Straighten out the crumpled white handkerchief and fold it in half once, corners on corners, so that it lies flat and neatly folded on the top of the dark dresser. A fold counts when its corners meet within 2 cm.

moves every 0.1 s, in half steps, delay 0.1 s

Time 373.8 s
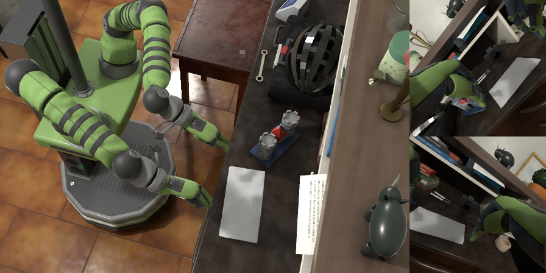C561 R503802361538591486586460470005t517527646i515559644m506534583e384750432 L517805409543590504421536549010t516478647i515439644m506468581e462775516

Lm500499501
hold
Lt499503499
hold
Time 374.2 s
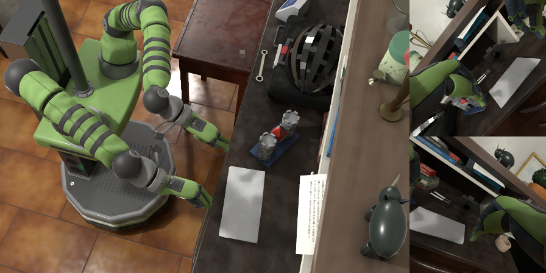C561 R503802361538591486586460470005t517527646i515559644m506534583e384750432 L517805409543590504421536549009t516477647i515438644m506467581e462775516

hold
hold
Lm499499501
hold
hold
hold
Lm500499500
hold
hold
hold
hold
hold
hold
hold
hold
Lt499503500
hold
Lt499503500m500500499
done
